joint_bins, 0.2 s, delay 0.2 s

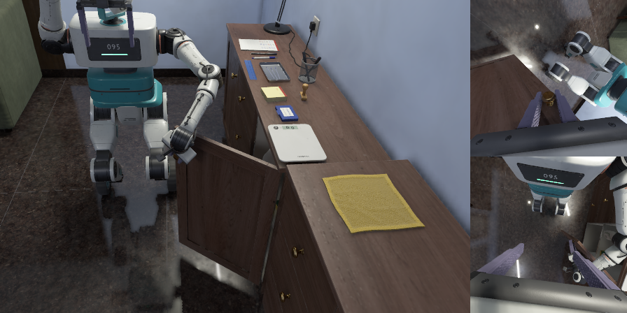R joints 158 -9 -130 52 -11 107 -133, 372 27 665, 0 0 -100, 0 100 0, 128. L joints 86 27 -106 56 118 -104 163, 440 228 224, -61 -7 -79, -54 -69 48, 34. Torso joints 152. Camera 1595 228 1156, -76 16 -62, 15 99 7

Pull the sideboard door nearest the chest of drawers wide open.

128 128 128 128 128 128 128 255 127 127 128 125 128 127 126 0 128
